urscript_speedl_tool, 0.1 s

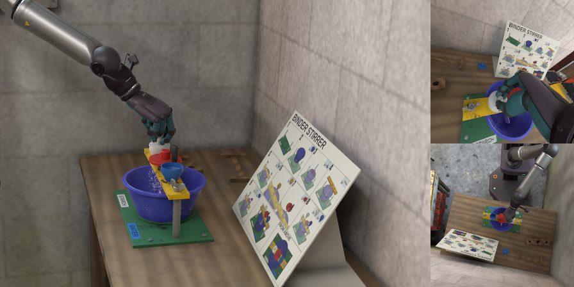R -117 565 1697, 9 97 22, 96 -3 -29, 6, tips 15 35 124, 24 55 125, 6 57 125, -10 43 56, -22 42 51. Base. Camera 746, 1 32 95, 100 -4 0

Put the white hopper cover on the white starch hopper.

speedl(in_tool([0.000, 0.000, 0.000, 0.00, 0.00, 0.00]), a=5)
rq_move(228)
set_thumb([-0.001, -0.024, 0.002])
set_index([0.000, 0.024, 0.002])
set_middle([0.000, 0.022, 0.002])
set_ring([0.000, 0.000, 0.000])
set_little([0.000, 0.000, 0.000])
set_base([0.000, 0.000, 0.00])
